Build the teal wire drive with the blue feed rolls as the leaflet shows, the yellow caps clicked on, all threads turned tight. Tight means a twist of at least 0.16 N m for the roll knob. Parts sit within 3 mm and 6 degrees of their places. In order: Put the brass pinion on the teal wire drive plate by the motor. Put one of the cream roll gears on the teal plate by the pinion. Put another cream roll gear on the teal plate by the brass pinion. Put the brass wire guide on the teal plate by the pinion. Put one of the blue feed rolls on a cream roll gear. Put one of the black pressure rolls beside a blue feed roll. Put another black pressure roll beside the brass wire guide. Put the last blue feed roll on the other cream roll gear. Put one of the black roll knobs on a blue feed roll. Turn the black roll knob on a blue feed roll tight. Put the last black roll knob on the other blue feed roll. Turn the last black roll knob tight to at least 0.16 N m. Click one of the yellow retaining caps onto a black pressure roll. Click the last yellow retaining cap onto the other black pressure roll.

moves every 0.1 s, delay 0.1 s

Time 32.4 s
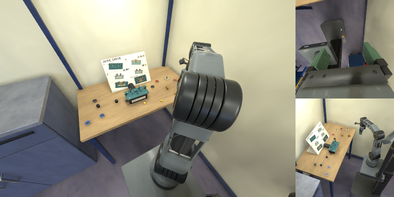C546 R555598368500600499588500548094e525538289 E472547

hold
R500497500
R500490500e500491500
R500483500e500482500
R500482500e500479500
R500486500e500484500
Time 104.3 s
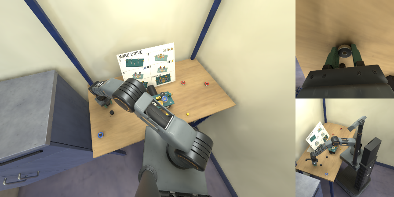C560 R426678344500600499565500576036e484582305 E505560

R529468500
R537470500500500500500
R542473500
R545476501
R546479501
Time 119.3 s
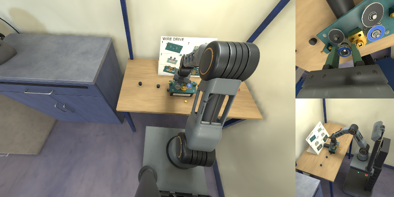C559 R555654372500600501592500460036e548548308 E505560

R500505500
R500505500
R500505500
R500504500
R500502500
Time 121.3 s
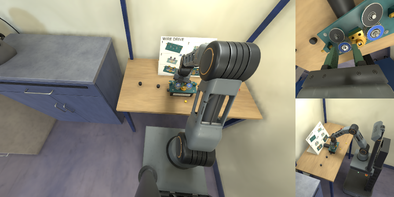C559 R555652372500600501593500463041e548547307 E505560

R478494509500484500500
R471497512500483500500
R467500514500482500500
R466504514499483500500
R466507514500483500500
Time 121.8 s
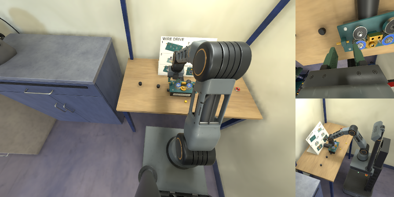C559 R542649377500600501600500493044e543548308 E505560

R467511514500483500500
R469515513500483501500
R474520511500483501500
R480524508500483500500
R487526505500484500500
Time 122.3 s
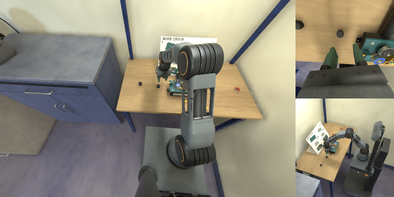C560 R525656384500600500597500526044e536555316 E505560

R493527503500485500500
R497524502501491500500
R500518500
R501510500
hold
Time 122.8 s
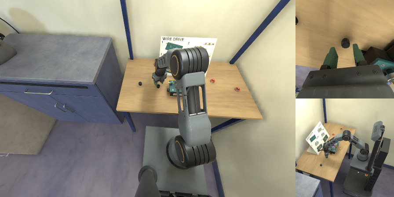C559 R521669386500600500589500545044e533562323 E505560

R500500500
hold
R500500500500499500500
R501504500500494500500
R501508500500490500500
R501513500500489500500
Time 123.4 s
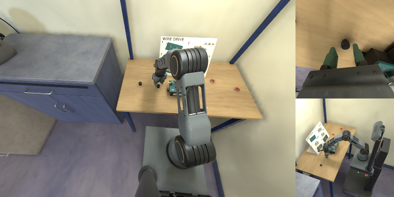C559 R521671386500600500588500548044e533563324 E505560

R501515501500490500500
R501514501
R500512500
R500507500500500500500
hold
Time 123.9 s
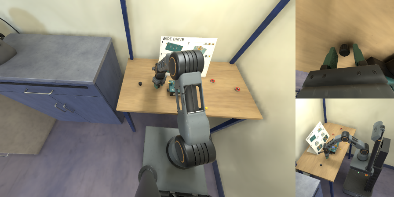C559 R522678386500600500580500559044e533567327 E505560

hold
R500499500500500500475
hold
R500500500
hold
hold
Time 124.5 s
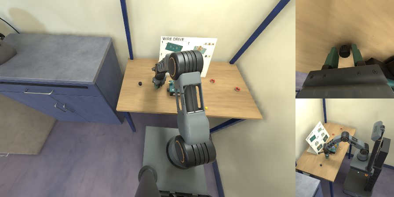C559 R522679386500600500580500559034e532568327 E505560

hold
hold
hold
R500500500500500500492
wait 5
R500491500500496500500
R501480500500491500500
R506470501500487500500
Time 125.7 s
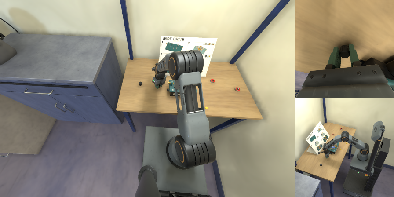C560 R522677386500600500579500561026e533567326 E505560

R513463503500484500500
R521462504500483500500
R528464505500483500500
R534469505499483500500
R538474504500483499500
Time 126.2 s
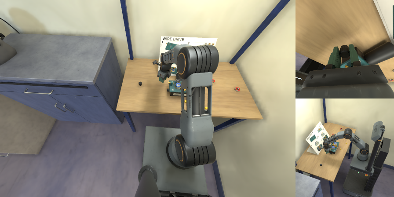C559 R530658388499600500558500582026e538558319 E505560

R541480500500483499500
R543485495500483499500
R544488490500483500500
R543492485500483500500
R541496479500483499500
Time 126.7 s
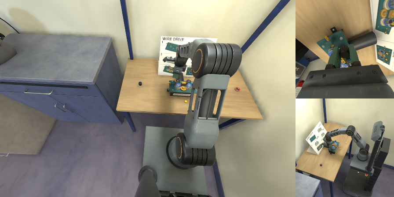C560 R553648387499600500528500596026e548553314 E505560

R538499476500483499500
R532502475500483500500
R527504477500482500500
R519506483499483499500
R512507488499484499500
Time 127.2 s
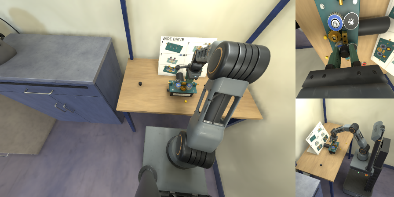C559 R572648374499600500495500600026e555548307 E505560

R505505494500490500500
hold
hold
hold
hold
R500502500
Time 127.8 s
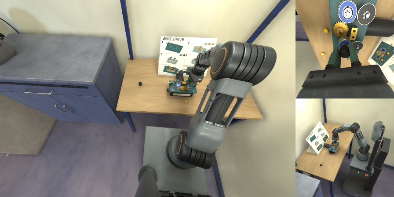C559 R575650371500600500480500598026e556548306 E505560

R500503501
R501504500
R500503500
R500503500
R500503500
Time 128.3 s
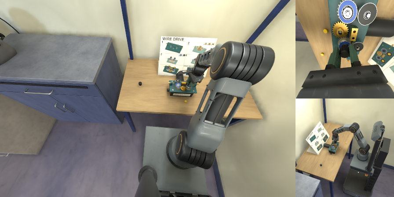C559 R575651371500600500480500598026e557548307 E505560

hold
hold
R500501500500523500500
R500501500500546500500
R500501500500554500500
R500501500499554500500
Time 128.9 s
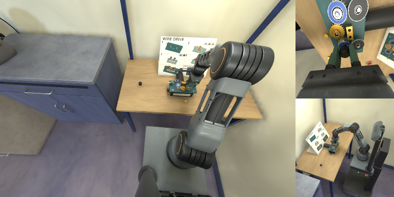C559 R576651371500600500514500599026e557549307 E505560

R500501500499554500500
R500501500500555500500
R500501500500555500500
R500501500500554501500
R500501500500554501500
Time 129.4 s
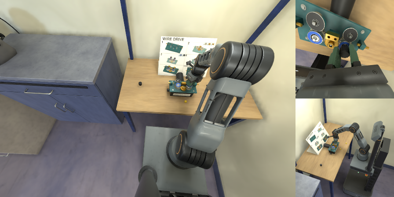C559 R576651371500600500592500538026e557549307 E505560

R500501500500554501500
R500501500500554501500
R500501500500554501500
R500501500500554501500
R500501500500555501500
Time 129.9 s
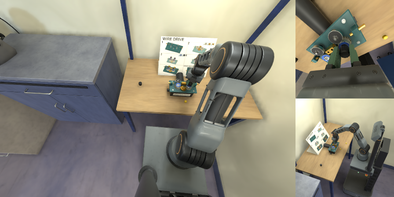C559 R576651371500600500581500441026e557549307 E505560

R500501500500555501500
R500501500501554501500
R500501500501554501500
R500501500501554501500
R500501500501554501500
